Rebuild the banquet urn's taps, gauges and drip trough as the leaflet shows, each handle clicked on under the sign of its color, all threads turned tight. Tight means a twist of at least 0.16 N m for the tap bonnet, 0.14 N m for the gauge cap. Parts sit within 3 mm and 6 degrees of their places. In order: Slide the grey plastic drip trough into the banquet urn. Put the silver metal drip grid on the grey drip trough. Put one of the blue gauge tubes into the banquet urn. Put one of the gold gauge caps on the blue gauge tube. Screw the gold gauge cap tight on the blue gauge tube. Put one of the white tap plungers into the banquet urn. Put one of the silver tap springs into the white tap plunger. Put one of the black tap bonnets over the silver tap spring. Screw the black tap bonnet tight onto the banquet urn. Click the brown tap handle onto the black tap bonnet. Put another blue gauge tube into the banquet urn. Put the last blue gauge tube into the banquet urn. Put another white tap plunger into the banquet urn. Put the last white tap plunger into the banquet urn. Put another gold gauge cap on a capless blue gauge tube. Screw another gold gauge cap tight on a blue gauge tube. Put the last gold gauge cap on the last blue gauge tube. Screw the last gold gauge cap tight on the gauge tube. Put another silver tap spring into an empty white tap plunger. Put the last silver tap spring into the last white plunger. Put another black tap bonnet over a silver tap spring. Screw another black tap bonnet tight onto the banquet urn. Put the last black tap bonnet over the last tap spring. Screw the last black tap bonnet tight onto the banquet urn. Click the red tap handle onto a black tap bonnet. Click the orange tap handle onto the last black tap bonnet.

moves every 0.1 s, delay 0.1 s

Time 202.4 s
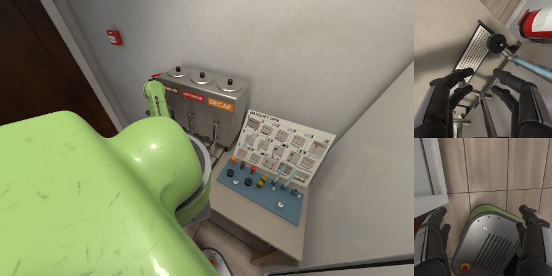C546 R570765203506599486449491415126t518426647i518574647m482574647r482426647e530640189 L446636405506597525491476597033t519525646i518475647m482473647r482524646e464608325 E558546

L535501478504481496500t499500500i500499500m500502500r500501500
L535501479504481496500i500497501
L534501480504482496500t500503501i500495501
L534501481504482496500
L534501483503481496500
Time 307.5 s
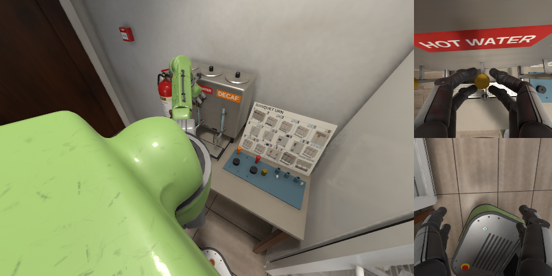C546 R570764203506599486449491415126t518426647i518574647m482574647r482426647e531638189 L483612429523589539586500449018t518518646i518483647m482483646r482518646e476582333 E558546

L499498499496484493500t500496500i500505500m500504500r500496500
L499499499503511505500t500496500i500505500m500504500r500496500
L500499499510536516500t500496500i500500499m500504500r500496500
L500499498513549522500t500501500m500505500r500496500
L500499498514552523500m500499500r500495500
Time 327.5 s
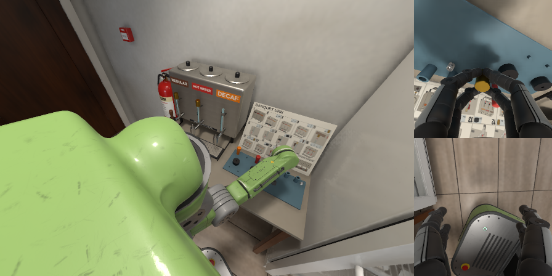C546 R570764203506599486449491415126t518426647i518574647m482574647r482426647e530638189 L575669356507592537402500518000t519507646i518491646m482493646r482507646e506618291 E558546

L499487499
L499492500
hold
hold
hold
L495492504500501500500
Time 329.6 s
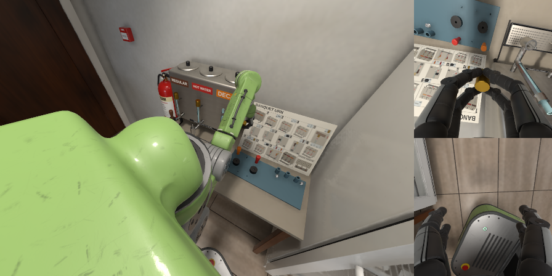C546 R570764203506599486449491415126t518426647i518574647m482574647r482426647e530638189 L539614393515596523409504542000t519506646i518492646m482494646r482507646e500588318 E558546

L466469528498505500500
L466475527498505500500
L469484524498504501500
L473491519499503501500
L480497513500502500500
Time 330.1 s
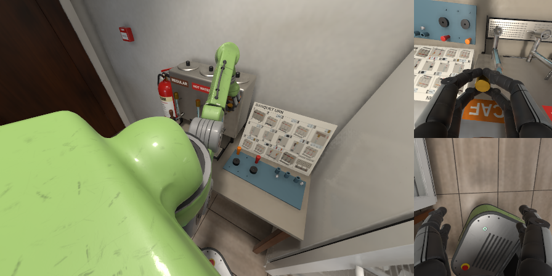C546 R570764203506599486449491415126t518426647i518574647m482574647r482426647e531638189 L523602406517597517413506549000t519506646i518492646m482494646r482507646e496576328 E558546

L487499508
L494499503
Le501508506
hold
L500499498500500500500
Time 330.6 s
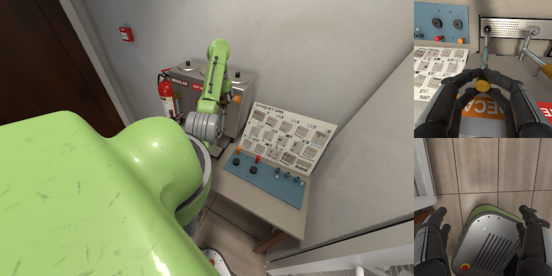C546 R570764203506599486449491415126t518426647i518574647m482574647r482426647e531638189 L517602410517597516414507550000t519506646i518492646m482494646r482507646e493576332 E558546

hold
L499499498
L499504499498500501500
L500509499497500502500
L501512499496500503500
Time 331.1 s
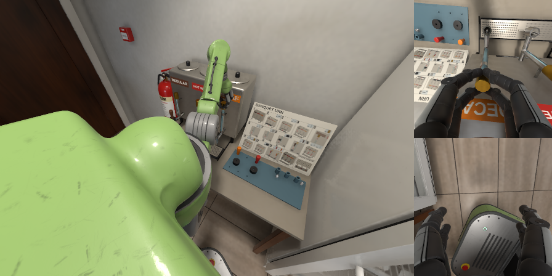C546 R570764203506599486449491415126t518426647i518574647m482574647r482426647e531638189 L517604410516598514414507550000t519506646i518492646m482494646r482507646e493576333 E558546

L501511499496500503500
L500509499
L500507498499500501500
L500505498
L500504498
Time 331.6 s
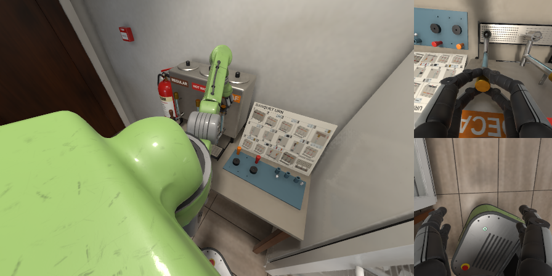C546 R570764203506599486449491415126t518426647i518574647m482574647r482426647e531638189 L517609410512599510414506550000t519506646i518492646m482494645r482507646e495577334 E558546

L499504498
L499506499
hold
hold
L499501498512501496500t499492496i500514494m500513494r500487494
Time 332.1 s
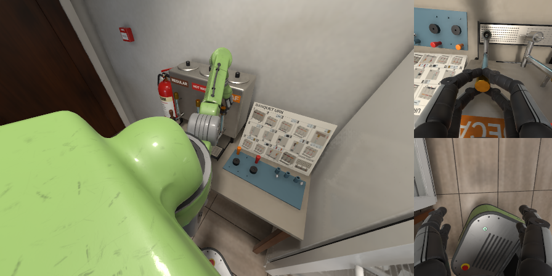C546 R570764203506599486449491415126t518426647i518574647m482574647r482426647e531638189 L517611410512599510414506550000t519505646i518492646m482494645r482506645e494578335 E558546

L498500496524503491500t499490495i500517492m500516492r500484492
L498500495528507491500t499490494i500518491m500516491r500483491
L498500497522522501500
L499499498517537512500t498491496m500517490r500480489
L499499499516545517500
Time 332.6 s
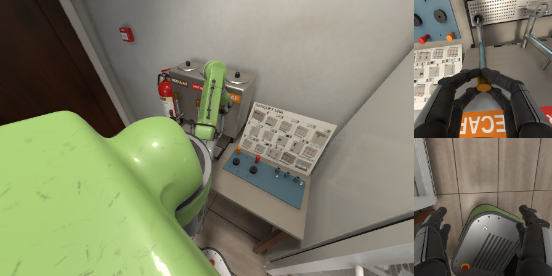C546 R570764203506599486449491415126t518426647i518574647m482574647r482426647e531638189 L517611410522591536427491568000t520504644i518490643m482495647r482510648e491596324 E558546

L499499500516547517500
L499498501515546517500
L499498501515546518500i500518494
L499498501515546518500i500519494r500477488
L499499501514545517500i500519493m500512493
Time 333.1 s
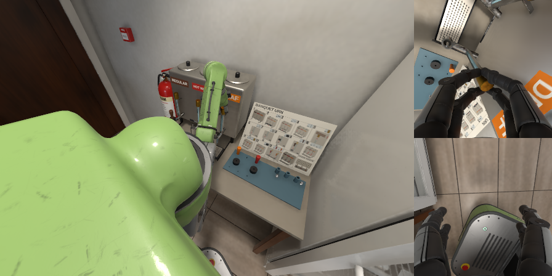C546 R570764203506599486449491415126t518426647i518574647m482574647r482426647e531638189 L517611409521590537507461592000t520503645i518491644m482499644r482509647e492600326 E558546

L499499502512540515500t499499498i500511496m500504497r500488493
L500499501510534513500t499510501i500498500m500490502r500502498
L500499501507525510500t499518503i500488502m500482504r500511500
L500499500504512505500t499518503i500488501m500480504r500511500
L501499500497486494500t498516502i500490501m500480504r500511501e500502501
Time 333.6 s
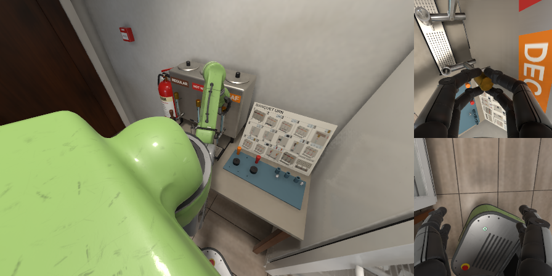C546 R570764203506599486449491415126t518426647i518574647m482574647r482426647e531638189 L517611410523590538564457563010t519513646i518487646m482492644r482513646e492603327 E558546

L500499499491463484500t499506500r500505500
L500498499488451479500t499500500m500498501
L499498498487449478500t500497500m500502500
L500499498487449478500r500499500
L499498498487449478500m500502500
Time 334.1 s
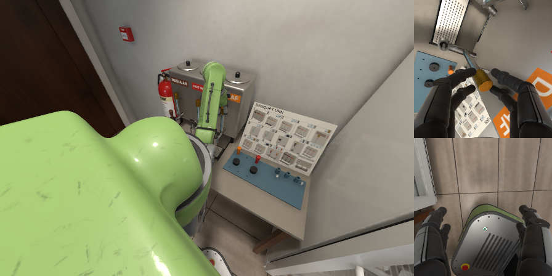C546 R570764203506599486449491415126t518426647i518574647m482574647r482426647e531638189 L517611410523589539494462592024t518521647i518480647m482478647r482521646e491602325 E558546

L500499499486449478500
L499499499486450478500
L500499499487449477500
L499499498487449478500
L500498498487449478500e499495496
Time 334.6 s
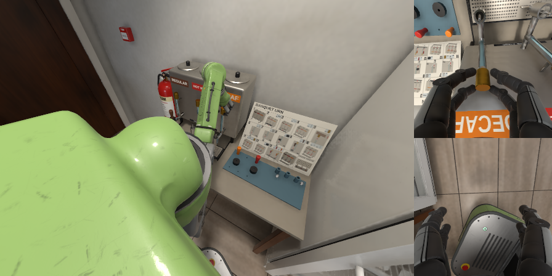C546 R570764203506599486449491415126t518426647i518574647m482574647r482426647e531638189 L517611410523589539413501550024t518520647i518480647m482480647r482520646e491597322 E558546

L500498498487450478500e500499499
L500499499487450477500e500500500
L499499499486449477500e500500500
L499499499486449478500e500500500
L499499498487449478500e500500499
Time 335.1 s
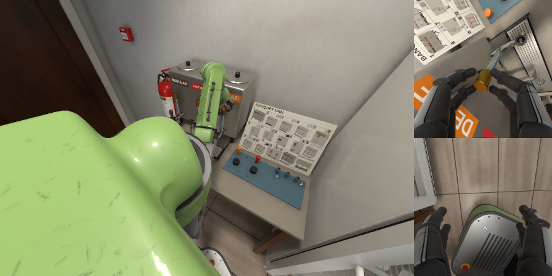C546 R570764203506599486449491415126t518426647i518574647m482574647r482426647e531638189 L517611410523589539418540459024t518520647i518480647m482480647r482520646e490596321 E558546

L500499498487449478500e500501499
L500498498487449478500e500500500
L500498499487449478500e500500501
L499499499487449477500e500500501
L499499499487449477500e500499500
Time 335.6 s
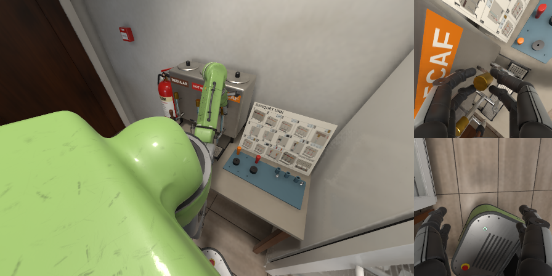C546 R570764203506599486449491415126t518426647i518574647m482574647r482426647e531638189 L517611410522589540502540409024t518520647i518480647m482480647r482520646e491596321 E558546

L499499498487450478500t500497500i500503500m500504500r500498500e500500501
L500499498488456481500t500495500i500505500m500505500r500496500
L500499498490463484500t500495500m500505500
L499498499493473488500t500495500i500505500m500506500r500496500
L499499499497487494500t500495500i500505500m500505500r500496500
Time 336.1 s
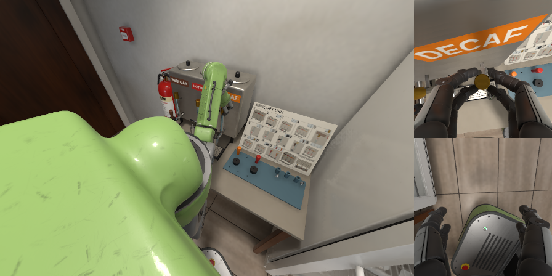C546 R570764203506599486449491415126t518426647i518574647m482574647r482426647e530638189 L517611410522589539579507439013t518514647i518485647m482485647r482516646e490594320 E558546

L499499498504513506500t500495500i500505500m500506500r500496500
L500499498510537516500t501500500i500505500m500506500r500496500
L500499498513549521500t500499499i500502499m500502499r500499499
L500499499514552522500t500494498i500510496m500508496r500491497
L500499499514551522500t500489495i500517492m500515492r500483493
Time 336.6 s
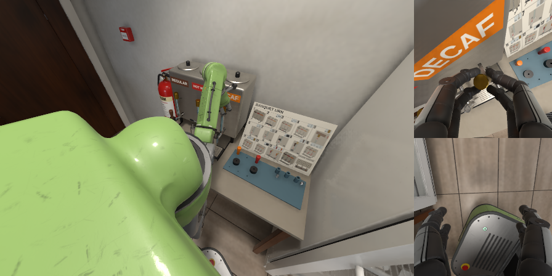C546 R570764203506599486449491415126t518426647i518574647m482574647r482426647e531638189 L517611410522589539537530412008t519511646i518487647m482490647r482515647e491595321 E558546

L500499499514551522500t500487494i500521490m500518491r500479491
L500499499514551522500i500520490m500516492r500479491
L500498499514551522500
L500498498514551522500t499493497i500517492
L499498497514551522500
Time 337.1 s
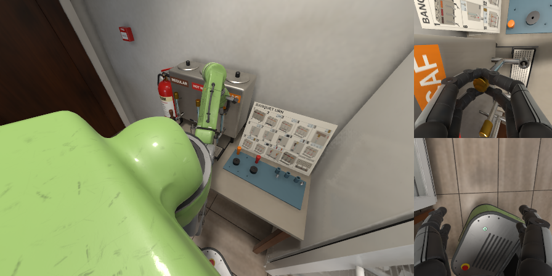C546 R570764203506599486449491415126t518426647i518574647m482574647r482426647e530638189 L517611410523589539441545433000t519501642i518495644m482498644r482509645e491600323 E558546

L499497497514551522500t499497500i500512495m500511494r500486494
L499497497514551523500t499497500i500516493m500513493r500487494
L499498497516551524500t498498500
L499499497517551524500i500518492
L498499497516551523500t498498500i500520491m500516491r500484492
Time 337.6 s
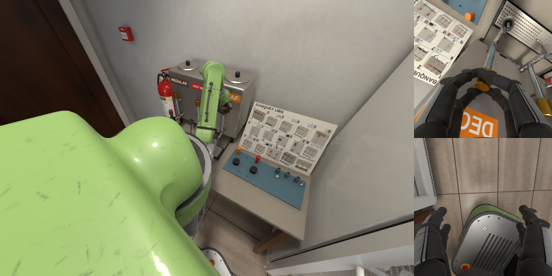C546 R570764203506599486449491415126t518426647i518574647m482574647r482426647e530638188 L517611410524589538403518519000t521496640i518491646m482497646r482507645e491602326 E558546

L498500498516552523500
L497500498516551523500
L496500499516550522500t497500501i500523490
L496501499516551522500
L496501501515551522500m500511493e500506501
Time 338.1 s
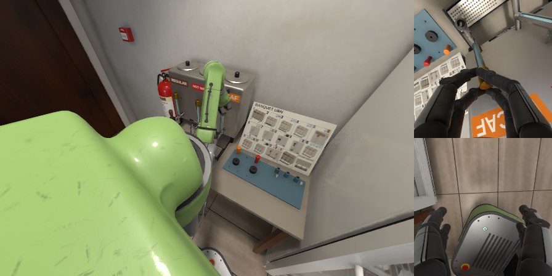C546 R570764203506599486449491415126t518426647i518574647m482574647r482426647e530638189 L518611410524590537459474588000t521495640i518487648m482501644r482507646e492605330 E558546

L497501502515551522500t497501501i500523489m500509494r500485492e500503500
L497501502514549521500t499503502i500520491m500506496r500488494
L498501502513544519500t499509504i500513494m500500499r500494497e500504501
L499501502511537516500t499517505i500500497m500488502r500505500
L499501501508527512500t499523506i500492499m500481504r500512502
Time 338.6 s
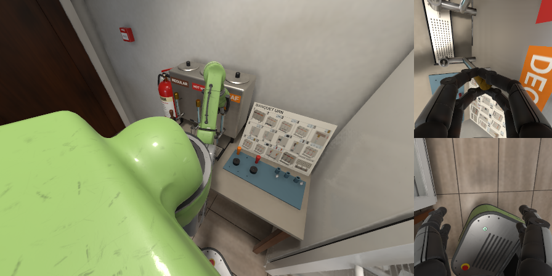C546 R570765203506599486449491415126t518426647i518574647m482574647r482426647e531639189 L517611410523589538549455575000t520498641i518489648m482500643r482507645e492607330 E558546

Lt499524505i500491499m500479504r500514502
L501501501496487494500t498522505m500479505r500516503
L501501501490463484500t498514502m500491501r500514502
L500500499487451479500t499501500m500499500r500504500
L499498498487449478500t500495499r500499500
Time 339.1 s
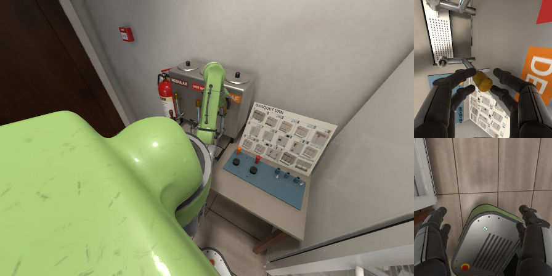C546 R570765203506599486449491415126t518426647i518574647m482574647r482426647e531638189 L517612410523590538534456583030t518526647i518480646m482477647r482523647e492607329 E558546

L499497497487449478500r500496500
L499498498487449478500r500497500
L500500499486449478500
L500500499486449478500e499496496
L500499499487449478500
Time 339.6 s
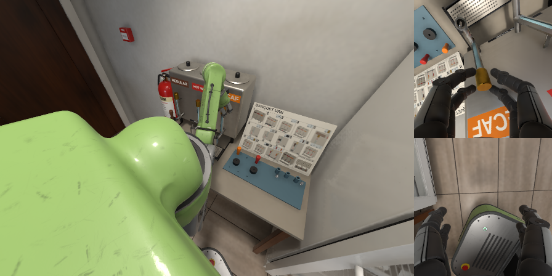C546 R570765203506599486449491415126t518426647i518574647m482574647r482426647e531638189 L517612410523589538431487571024t519520646i518480646m482479646r482520647e491603325 E558546

L500498499487449478500
L499498498487449477500
L499499498487449477500
L499499498487449478500
L500499499488454480500
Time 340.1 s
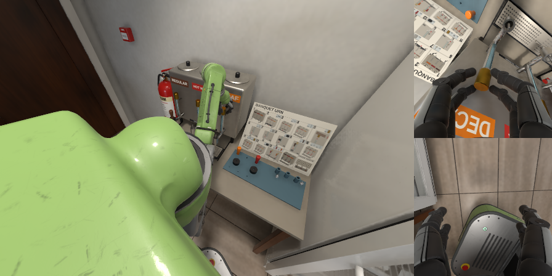C546 R570765203506599486449491415126t518426647i518574647m482574647r482426647e531638189 L517611410523589539404527496024t519520646i518480646m482479646r482520647e491600323 E558546

L500499499492472487500
L500499498497490495500
L499499498
hold
hold
hold
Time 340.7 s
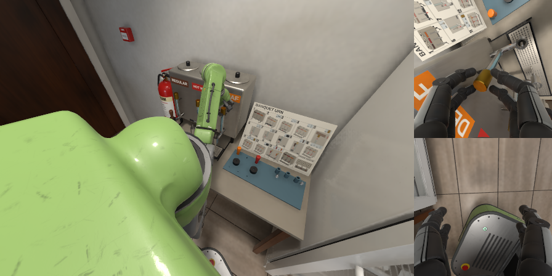C546 R570765203506599486449491415126t518426647i518574647m482574647r482426647e531638189 L517612410523589539416539462024t519520646i518480646m482479646r482520647e490597321 E558546

L500498498
hold
hold
L500499498499496499500
L500499498495479491500
L499498499490461483500e500498498
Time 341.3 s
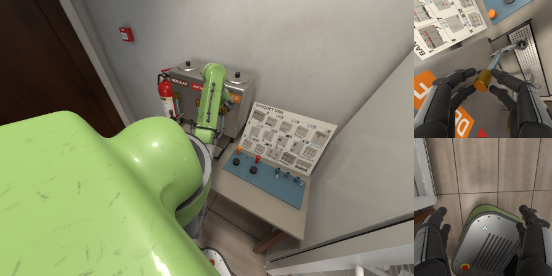C546 R570765203506599486449491415126t518426647i518574647m482574647r482426647e531638189 L517611409523589539419540457024t519520646i518480646m482479646r482520647e491597321 E558546

L499498499487452478500
L499499498487449478500
L499499498486449478500
L500499498487450478500
L500498499487449478500
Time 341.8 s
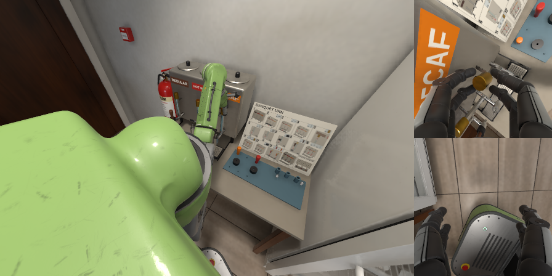C546 R570764203506599486449491415126t518426647i518574647m482574647r482426647e531638189 L517611410523589539500540408024t519520646i518480646m482479646r482520647e490593319 E558546

L500499499487450478500t500498500i500502500m500503500r500497500
L499498499489455480500t500496500i500505500m500505500r500495500
L499499498490462483500t500496500r500495500
L500499498493472488500t500496500i500505500m500505500r500495500
L500499499496484493500t500496500i500505500m500505500r500495500
